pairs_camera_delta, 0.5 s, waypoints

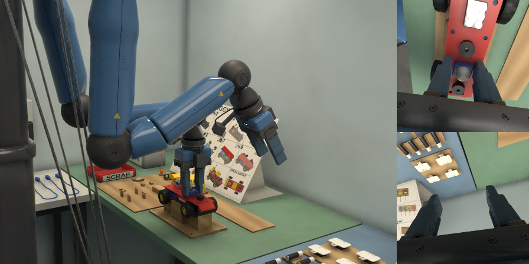R 176 54 1277, 43 80 42, -45 -21 87, 68. L -18 165 1490, -2 97 22, 83 -10 54, 34. Base. Camera 595, 2 -97 -23

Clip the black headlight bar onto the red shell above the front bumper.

R: position x=+0 y=+0 z=+0 | L: position x=+1 y=-12 z=-3 rotation rx=+0.0 ry=+0.2 rz=+0.0 grip=+4 | base forward=+0 left=+0 turn_left=+0.0
